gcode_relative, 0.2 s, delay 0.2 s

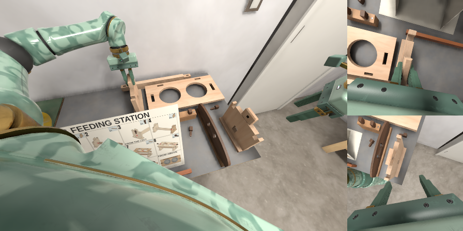R 495 -242 261, 10 26 -96, 95 -32 1, 74. L 423 401 193, -20 -14 -97, -64 76 2, 16. Base. Camera 124 30 574, 48 23 -84, 43 -90 0

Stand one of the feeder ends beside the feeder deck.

T2 G91 G1 X-1.4 Y-1.6 Z-11.5 A-1.1 B0.0 C-0.5 S0.0
